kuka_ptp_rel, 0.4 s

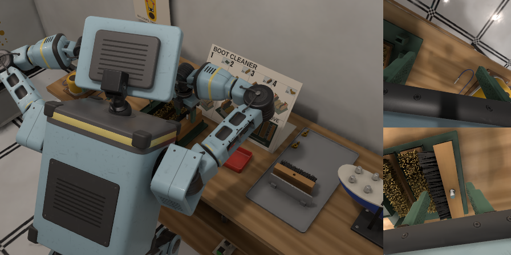R joints 140 26 -97 112 -78 84 100, 448 -67 871, 2 1 -100, -26 -97 -1, 65. L joints 153 68 -93 134 -66 99 -112, 359 281 947, -1 0 -100, 0 100 0, 110. Torso joints 287. Base. Camera -525 -587 1955, 62 31 -72, 43 -90 -3

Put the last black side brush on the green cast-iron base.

R: PTP_REL {A1 2.61, A2 13.19, A3 4.29, A4 6.54, A5 3.40, A6 6.12, A7 -20.30}
L: PTP_REL {A1 -0.31, A2 0.12, A3 -0.20, A4 0.10, A5 -0.33, A6 -0.21, A7 -0.10}
SET_torso({t1 2.1})
